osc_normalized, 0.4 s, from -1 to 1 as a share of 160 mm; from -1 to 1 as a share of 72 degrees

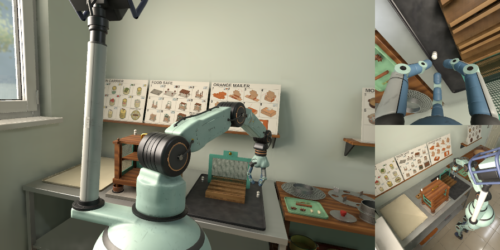R 596 -313 83, -1 0 -100, 86 50 -1, 27, tips 0 -22 146, 19 11 146, -19 10 147. Base. Camera -624 -227 533, 96 25 -14, 26 -96 5

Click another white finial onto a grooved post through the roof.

[-0.028, -0.031, -0.165, 0.001, -0.003, -0.003, 0.61, 0.000, 0.000, 0.000, 0.000, 0.000, 0.000, 0.000, 0.000, 0.000, 0.000, 0.000, 0.000]
